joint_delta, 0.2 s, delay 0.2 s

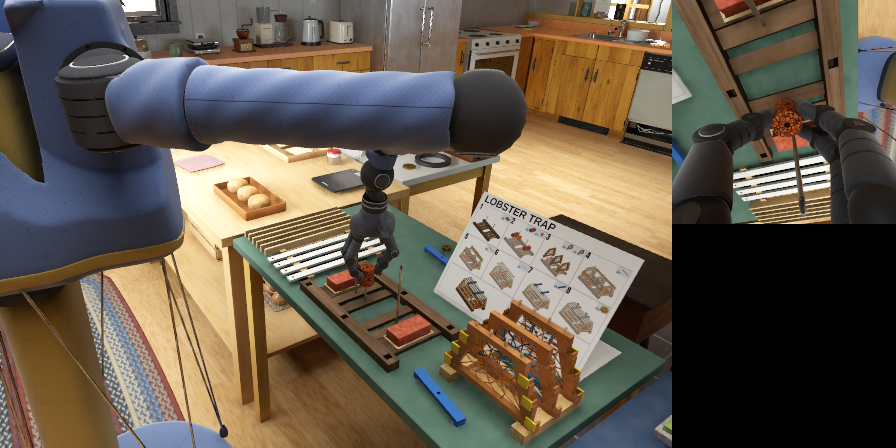R joints 95 38 -115 122 -65 -8 1, 610 -142 889, 0 8 -100, -99 16 1, 28, tips 0 -24 176, 15 26 178, -15 26 178. Torso joints 772. Camera 96 -1127 1575, 35 82 -45, 92 -39 1

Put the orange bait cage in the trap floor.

R474494485481521475483485t500511497i500492498m500492498 T502
